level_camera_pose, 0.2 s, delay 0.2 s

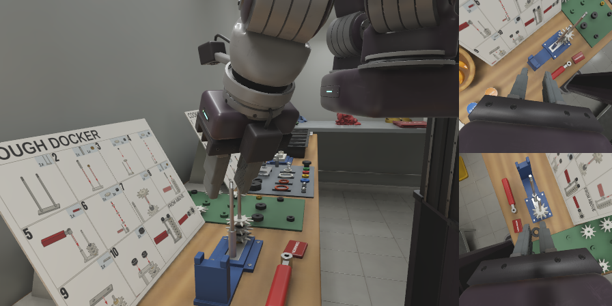R 63 128 665, -24 85 -47, -89 0 45, 19. L -5 113 378, -23 84 49, 91 1 42, 32. Base. Camera 326, 0 19 98, 100 2 0
R516532416476585453411500545019 L499528344477584549591501542032 B500500500

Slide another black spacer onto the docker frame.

R505531403476585453411500546010
